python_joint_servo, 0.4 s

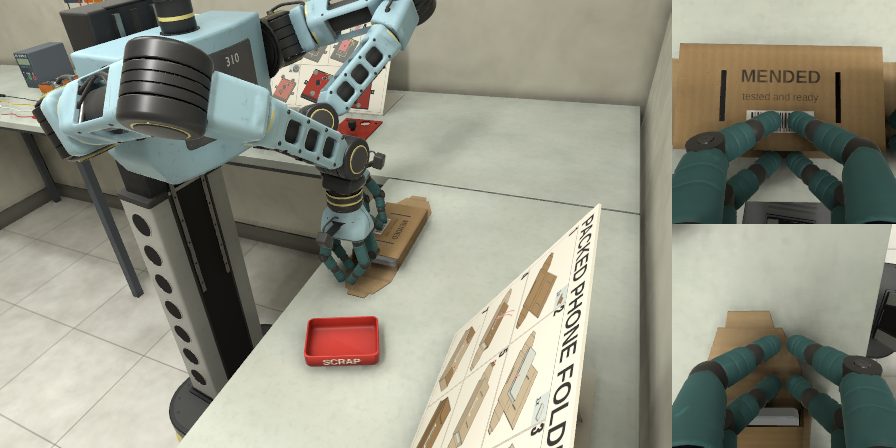R joints 111 10 -128 107 -77 55 78, 381 -28 18, 1 -4 -100, -99 -14 0, 3, tips 19 -10 131, 19 10 131, -19 9 131, -19 -10 131. L joints 110 25 -128 138 -124 72 39, 354 96 37, 43 6 -90, 14 -99 0, 4, tips 19 10 131, 19 -10 131, -19 -10 131, -19 10 131. Torso joints 665. Base. Camera 787 -584 572, -51 66 -55, 83 55 -10
right.servo_j([1.943, 0.175, -2.230, 1.873, -1.350, 0.965, 1.364])
right.gripper.move(0.003)
right.move_thumb(0.019, -0.010, 0.131)
right.move_index(0.019, 0.010, 0.131)
right.move_middle(-0.019, 0.009, 0.131)
right.move_ring(-0.019, -0.010, 0.131)
left.servo_j([1.921, 0.430, -2.236, 2.414, -2.160, 1.249, 0.681])
left.gripper.move(0.004)
left.move_thumb(0.019, 0.010, 0.131)
left.move_index(0.019, -0.010, 0.131)
left.move_middle(-0.019, -0.010, 0.131)
left.move_ring(-0.019, 0.010, 0.131)
torso.move(0.665)
base.move(0.000, 0.000, 0.000)

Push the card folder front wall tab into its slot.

right.servo_j([1.933, 0.162, -2.236, 1.863, -1.354, 0.964, 1.373])
right.gripper.move(0.004)
right.move_index(0.019, 0.010, 0.132)
right.move_middle(-0.019, 0.015, 0.133)
right.move_ring(-0.019, -0.013, 0.133)
left.servo_j([1.976, 0.537, -2.166, 2.354, -1.853, 1.152, 0.406])
left.gripper.move(0.003)
